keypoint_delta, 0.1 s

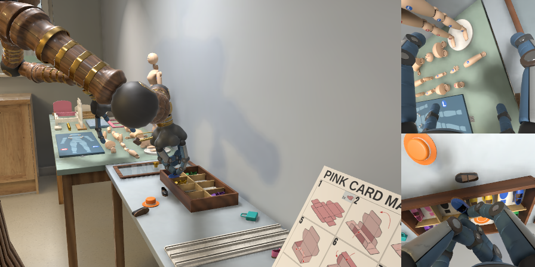R -88 412 1300, 20 98 10, 53 -19 83, 0, tips 0 34 114, 11 0 174, 0 -8 140, -12 0 175. L -385 320 1734, 38 78 49, 70 10 -70, 195, tips 0 110 179, 110 0 179, 0 -110 179, -110 0 179. Base. Camera 500, 0 21 98, 100 0 0

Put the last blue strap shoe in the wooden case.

R490502558514499488522497480t500499505i485499490m500493488r514500491 L500500500500500500500500501 B500500500
